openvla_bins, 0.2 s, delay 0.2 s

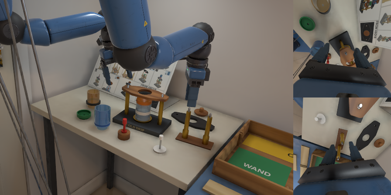R 150 9 962, -8 91 41, 1 -41 91, 44. L -105 -74 1076, 14 88 46, 88 -32 34, 78. Base. Camera 540, 8 -91 -40

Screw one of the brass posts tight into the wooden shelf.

128 128 128 128 127 127 119 101 126 140 148 164 156 211 128 128 128
